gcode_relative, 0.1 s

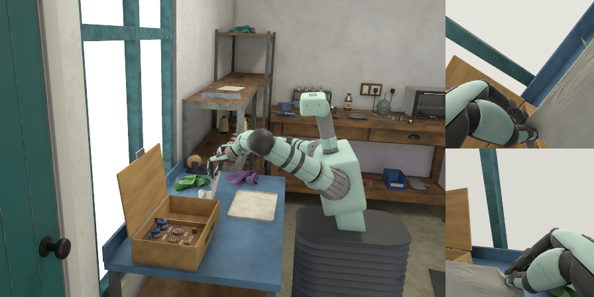R 586 -171 177, 13 82 -56, 97 1 23, 0, tips 12 34 105, 18 39 104, 6 39 106. L 584 57 175, 22 12 -97, -97 -1 -22, 0, tips 15 -30 106, 18 -40 105, 3 -35 104. Base. Camera 290 1589 758, 16 -95 -28, -98 -17 3

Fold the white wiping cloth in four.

T1 G91 G1 X7.3 Y0.3 Z8.5 A-0.1 B-0.5 C0.1 S0.0
T2 G91 G1 X7.4 Y-0.8 Z8.2 A-0.4 B-0.6 C-0.4 S0.0
